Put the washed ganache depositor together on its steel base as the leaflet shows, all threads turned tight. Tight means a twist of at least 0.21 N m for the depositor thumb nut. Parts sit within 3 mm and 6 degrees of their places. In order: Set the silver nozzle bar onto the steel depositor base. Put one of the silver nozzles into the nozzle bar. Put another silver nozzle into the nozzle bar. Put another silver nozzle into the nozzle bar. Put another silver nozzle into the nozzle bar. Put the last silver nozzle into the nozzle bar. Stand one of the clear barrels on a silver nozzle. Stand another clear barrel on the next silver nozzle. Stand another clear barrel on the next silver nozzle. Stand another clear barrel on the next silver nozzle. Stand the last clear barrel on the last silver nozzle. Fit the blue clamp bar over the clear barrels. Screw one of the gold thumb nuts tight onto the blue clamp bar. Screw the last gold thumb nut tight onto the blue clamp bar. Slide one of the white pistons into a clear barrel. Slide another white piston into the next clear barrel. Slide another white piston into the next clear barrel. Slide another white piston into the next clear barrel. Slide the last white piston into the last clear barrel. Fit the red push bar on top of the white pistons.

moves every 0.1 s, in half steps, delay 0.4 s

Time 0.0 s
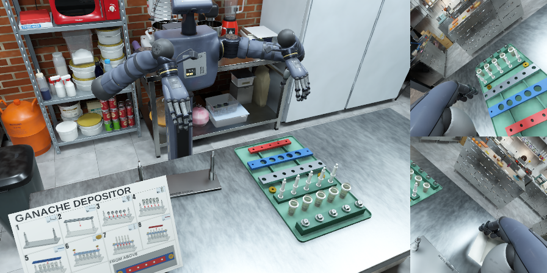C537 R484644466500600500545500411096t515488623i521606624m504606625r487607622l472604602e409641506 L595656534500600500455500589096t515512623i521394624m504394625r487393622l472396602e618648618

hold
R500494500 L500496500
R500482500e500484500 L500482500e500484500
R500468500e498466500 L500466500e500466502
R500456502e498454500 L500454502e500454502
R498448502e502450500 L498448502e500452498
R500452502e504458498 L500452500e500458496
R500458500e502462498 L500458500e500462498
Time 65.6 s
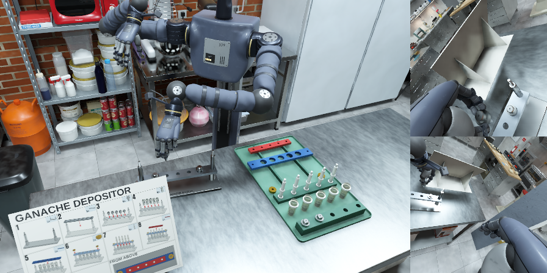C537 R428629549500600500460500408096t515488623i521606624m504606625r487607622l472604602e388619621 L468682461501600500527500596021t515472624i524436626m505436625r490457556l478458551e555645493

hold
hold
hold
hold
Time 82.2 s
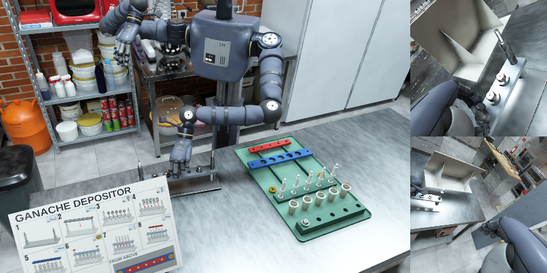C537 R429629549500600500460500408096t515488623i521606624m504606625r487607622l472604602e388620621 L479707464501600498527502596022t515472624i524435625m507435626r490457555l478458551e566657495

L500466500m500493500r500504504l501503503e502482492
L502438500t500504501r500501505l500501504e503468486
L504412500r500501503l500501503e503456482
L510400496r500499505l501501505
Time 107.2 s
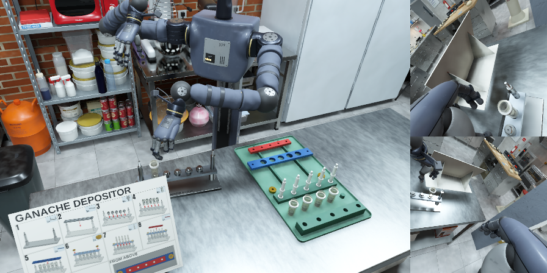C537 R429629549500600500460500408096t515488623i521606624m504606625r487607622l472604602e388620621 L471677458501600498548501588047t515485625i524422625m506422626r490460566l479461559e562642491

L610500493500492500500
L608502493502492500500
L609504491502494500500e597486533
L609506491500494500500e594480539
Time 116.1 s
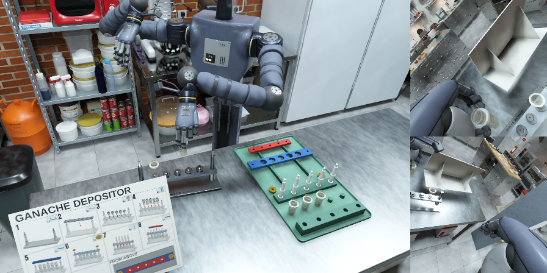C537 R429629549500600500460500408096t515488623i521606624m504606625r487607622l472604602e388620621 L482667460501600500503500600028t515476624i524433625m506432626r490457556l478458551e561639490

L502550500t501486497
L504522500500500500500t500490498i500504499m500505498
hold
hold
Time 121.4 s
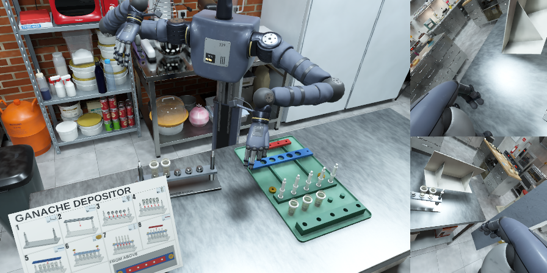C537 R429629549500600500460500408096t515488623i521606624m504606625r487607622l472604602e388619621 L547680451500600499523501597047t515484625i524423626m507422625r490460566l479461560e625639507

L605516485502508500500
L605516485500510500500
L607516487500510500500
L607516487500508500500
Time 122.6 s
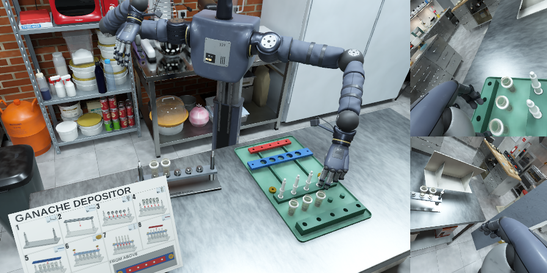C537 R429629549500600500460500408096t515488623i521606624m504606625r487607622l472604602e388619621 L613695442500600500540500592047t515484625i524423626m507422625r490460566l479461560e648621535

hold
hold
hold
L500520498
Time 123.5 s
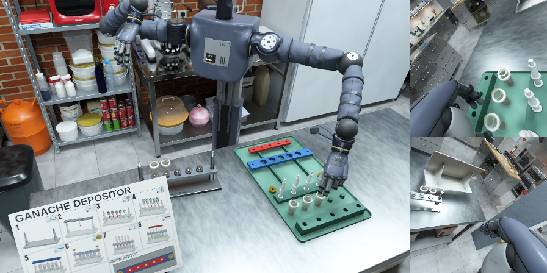C537 R429629549500600500460500408096t515488623i521606624m504606625r487607622l472604602e388619621 L614703442500600500540500592047t515484625i524423626m507422625r490460566l479461560e647623533

Lt500499500m500501500r499500500l500500501
L500502500t500501500r500500501l500500501
Lt500496500i500504500m500504500
Lt500495500i500505500m500505500
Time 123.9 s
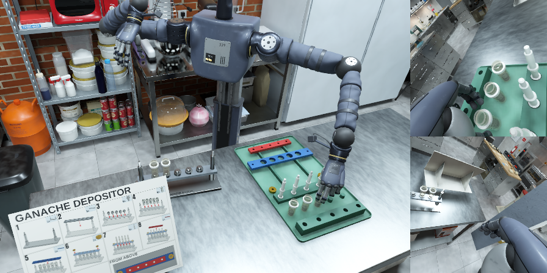C537 R429629549500600500460500408096t515488623i521606624m504606625r487607622l472604602e388619621 L614712442500600500540500591044t515483624i524424625m506423625r490460566l479461559e646627530

Li500505500m500505500
Lt500496500i500505500m500505500
Lt500496500i500505500m500505500
Lt500496500i500506500m500505500
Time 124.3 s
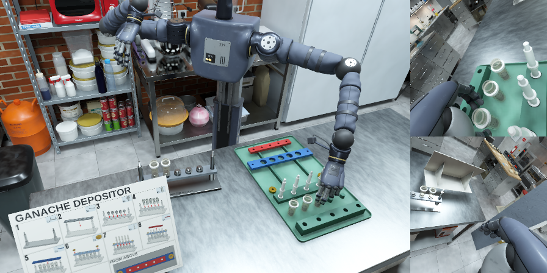C537 R429629549500600500460500408096t515488623i521606624m504606625r487607622l472604602e388619621 L614713442500600500540500592041t515481624i524425626m506425625r490460566l479461560e646628530

Lt500499500i500501500m500501500
Lt501493498i499502499m500502499r500500499l500500499
Lt501487497i499505498m500504498r500500497l501500497
Lt501485496i499507498m500506497
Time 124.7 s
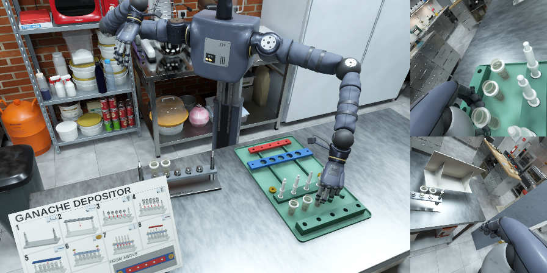C537 R429629549500600500460500408096t515488623i521606624m504606625r487607622l472604602e388619621 L614713442500600500540500592030t515477625i524431626m506431625r490460566l479461560e646628530

Lr500500497l501499497
Lt501486497i499508498m499507498r500500497l501500497
Lr500500497l500500498
Lr500500497l500500498
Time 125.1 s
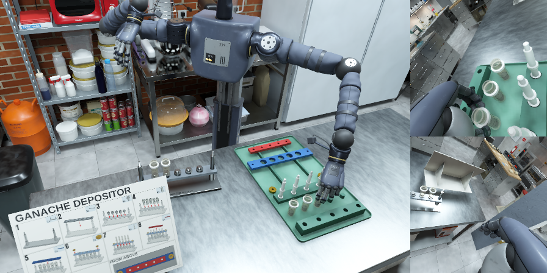C537 R429629549500600500460500408096t515488623i521606624m504606625r487607622l472604602e388619621 L614713442500600500540500592028t515475624i524432625m506432625r490460565l479461559e646628530

hold
L500494502r500499497l500499498
L500470502
L500440500
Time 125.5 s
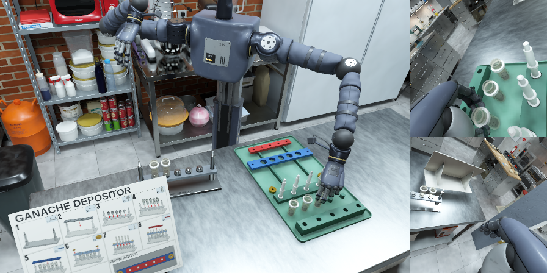C537 R429629549500600500460500408096t515488623i521606624m504606625r487607622l472604602e388619621 L614713442500600500540500592027t515475624i524432625m506433625r490460561l479461555e646628530

L500414500r499499498l500499498
L498398502
L486394503
L470400505500498500500r500498499
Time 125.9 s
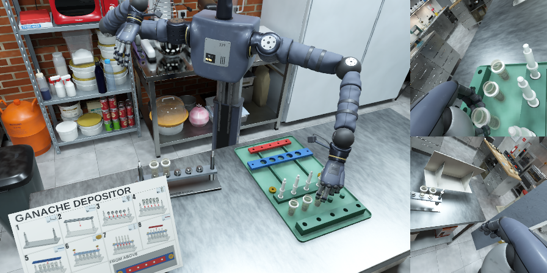C537 R429629549500600500460500408096t515488623i521606624m504606625r487607622l472604602e388619621 L614711442500600500540500592027t515475624i524433625m506433625r490459558l479460553e646626531

L444420507500494500500
L417444512500492500500
L401466515500492500500
L395478517502492500500
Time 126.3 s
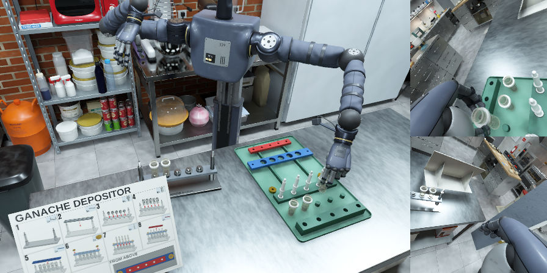C537 R429629549500600500460500408096t515488623i521606624m504606625r487607622l472604602e388619621 L612690442500600500540500592027t515475624i524433625m506433625r490459556l478459551e649619536

L393484517502492500500
L393486517500492500500e472534449
L393486519500490500500e465530444
L393484519500490500500
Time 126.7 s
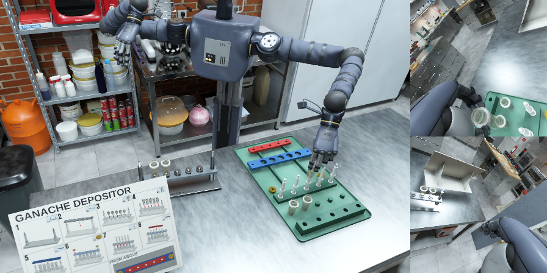C537 R429629549500600500460500408096t515488623i521606624m504606625r487607622l472604602e388619621 L596676445500600499535501594027t515475624i524433625m506433625r490457556l478459551e648620535

L393486519500492500500
L393486517500492500500
L393486517500490500500
L393486517500490500500
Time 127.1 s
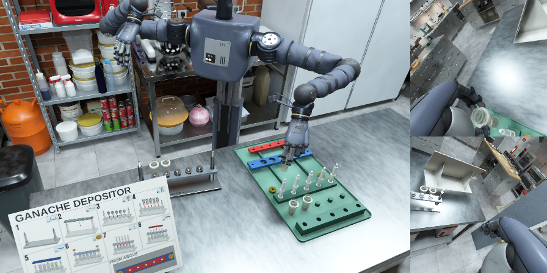C537 R429629549500600500460500408096t515488623i521606624m504606625r487607622l472604602e388619621 L573673449500600500529500596027t515475624i524433625m506433625r490457556l478459551e642627524

L393488519500492500500
L393490519502492500500
L393492519500492500500e398510449
L393492519500490500500e392502455
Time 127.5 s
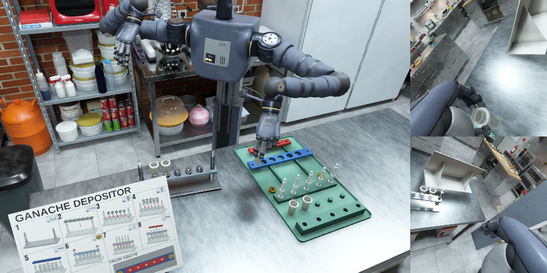C537 R429629549500600500460500408096t515488623i521606624m504606625r487607622l472604602e388620621 L549669452500600500522500598027t515475624i524433625m506433625r490457556l478459551e628635509

L393496519500490500500
L393498519500492500500t500486496m501506498
L393498519500492500500
L393500519500490500500
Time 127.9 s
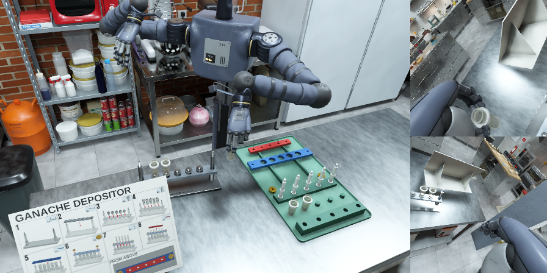C537 R429629549500600500460500408096t515488623i521606624m504606625r487607622l472604602e388619621 L525667456500600500515500599027t515475624i524433625m506433625r490457556l478459551e606639496

L395506517498490500500e388496499
L401518517498492500500e404496505
L429548513
L462578506500498502500
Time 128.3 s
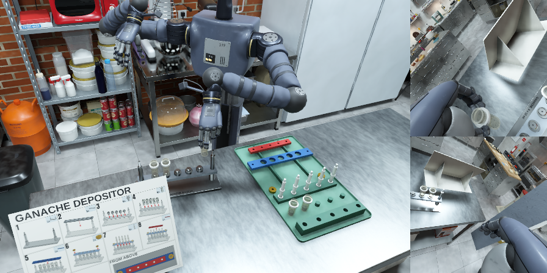C537 R429629549500600500460500408096t515488623i521606624m504606625r487607622l472604602e388620621 L501666460500600501508499600027t514475624i524433625m507433625r490457556l478459551e581640490

L488582501500498502500
L500564500
L502536502
hold
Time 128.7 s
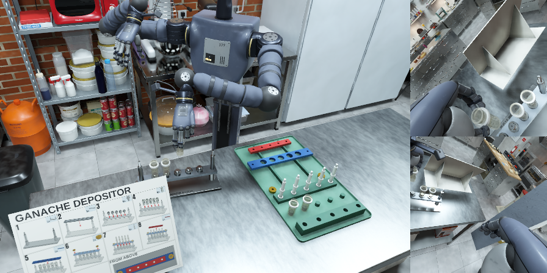C537 R428629549500600500460500408096t515488623i521606624m504606625r487607622l472604602e388620621 L481672464501600500502500600027t514475624i524433625m507433625r490457556l478459551e560641491

Lt502486497
L500498500
hold
hold
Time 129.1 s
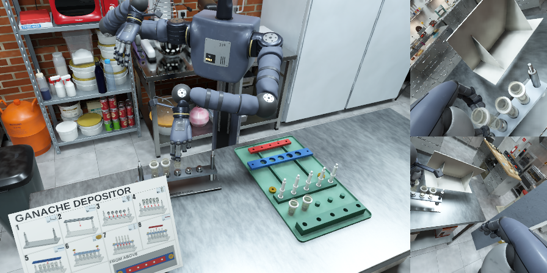C537 R429629549500600500460500408096t515488623i521606624m504606625r487607622l472604602e388620621 L479686464500600500501500600027t514475624i524433625m507433625r490457556l478459551e560648493

hold
L502498498
hold
hold
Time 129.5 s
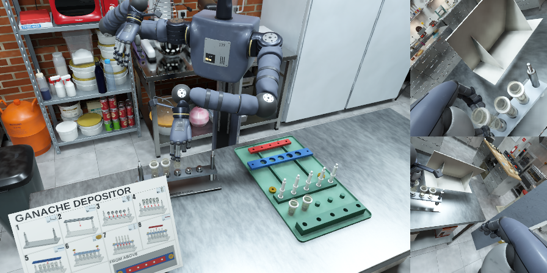C537 R429629549500600500460500408096t515488623i521606624m504606625r487607622l472604602e388620621 L479686464500600500501500600027t514475624i524433625m507433625r490457556l478459551e560648493

hold
L500514502498500498500
L500526504496500498500
L500524504496500500500
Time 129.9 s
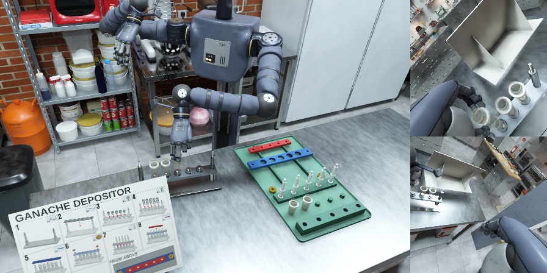C537 R429629549500600500460500408096t515488623i521606624m504606625r487607622l472604602e388620621 L479685464500600500501500600027t514475624i524433625m507433625r490457556l478459551e560648493

L500516502498500500500
L502512500t503486497
L500510498
L500512498
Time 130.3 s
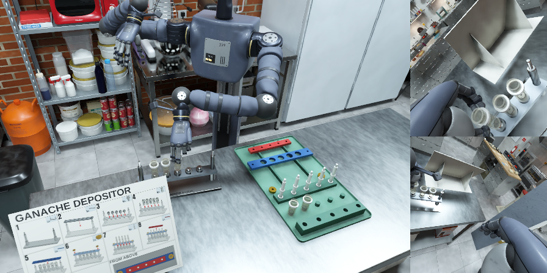C537 R429629549500600500460500408096t515488623i521606624m504606625r487607622l472604602e388620621 L479689464501600498501502600027t514475624i524433625m507433625r490457556l478459551e560650493

L500512500e500500500
L502508500e502496498
L502502500
hold
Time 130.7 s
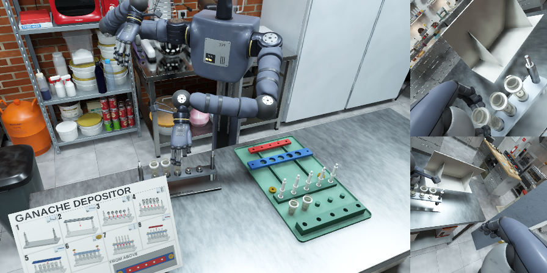C537 R429629549500600500460500408096t515488623i521606624m504606625r487607622l472604602e388620621 L479692464501600498501502600027t516475624i524433625m507433625r490457556l478459551e560651494

hold
hold
hold
L498500500
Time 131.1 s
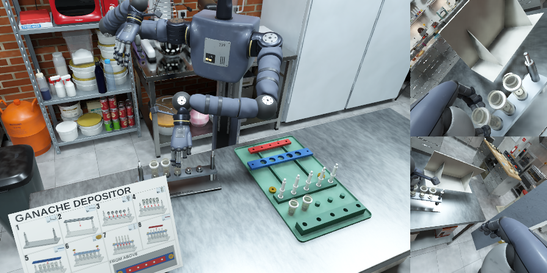C537 R429629549500600500460500408096t515488623i521606624m504606625r487607622l472604602e388619621 L479693464501600498501502600027t516475624i524433625m507433625r490457556l478459551e560651494

L498500502
hold
hold
Lt500486497
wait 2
L502500500
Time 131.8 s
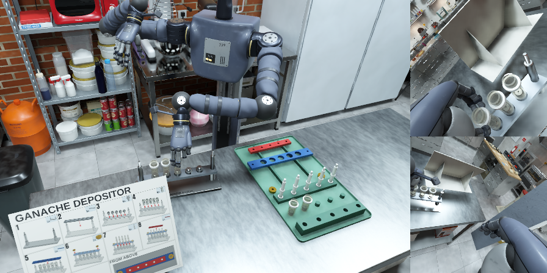C537 R429629549500600500460500408096t515488623i521606624m504606625r487607622l472604602e388620621 L479693464501600498501502600027t516475624i524433625m507433625r490457556l478459551e560651494

hold
hold
Lt501493499i499504500m500503499
Lt501500500i500501500m500501500
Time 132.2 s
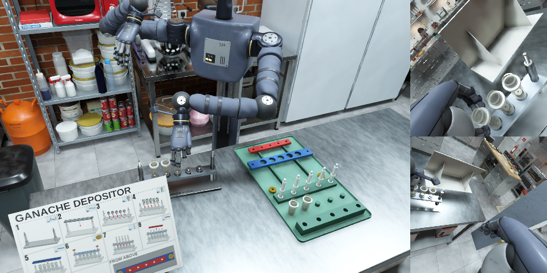C537 R429629549500600500460500408096t515488623i521606624m504606625r487607622l472604602e388620621 L479693464501600498501502600027t515475624i524433625m507433625r490457556l478459551e560651494

Lt500501500i500498500m500498500
Lt500502500i500497500m500497500
Lt500503500i500496500m500496500
Lt500507500i500493500m500492500r500501502l500501501
Li500493500r500503503l500502505
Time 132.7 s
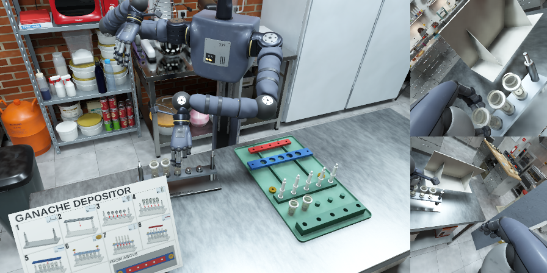C537 R429629549500600500460500408096t515488623i521606624m504606625r487607622l472604602e388619621 L479693464501600498501502600029t515477625i524432626m507432625r490457556l478459551e560651494

Lr500502506
Lr500501504
Ll501500502
Lr500500502l501500502
